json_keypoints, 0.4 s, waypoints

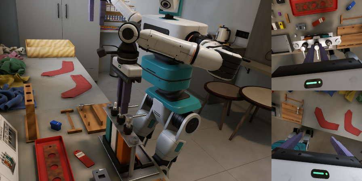R 328 -283 1195, 0 0 -100, 0 -100 0, 128. L 477 298 989, 2 0 -100, -10 -100 0, 22. Base. Camera 844 889 1362, -53 -75 -40, -84 54 10
{"right": {"points": [327.7, -283.3, 1314.8, 327.9, -209.3, 1194.9, 327.9, -357.3, 1194.8]}, "left": {"points": [475.1, 298.2, 1108.7, 474.9, 277.5, 988.7, 478.9, 319.1, 988.8]}, "base": [0.0, 0.0, 0.000]}

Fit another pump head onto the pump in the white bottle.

{"right": {"points": [329.9, -282.4, 1314.4, 329.9, -208.4, 1194.3, 329.9, -356.4, 1194.4]}, "left": {"points": [475.5, 298.7, 1097.3, 475.2, 288.8, 977.3, 477.1, 308.7, 977.3]}, "base": [0.2, 0.0, 0.000]}
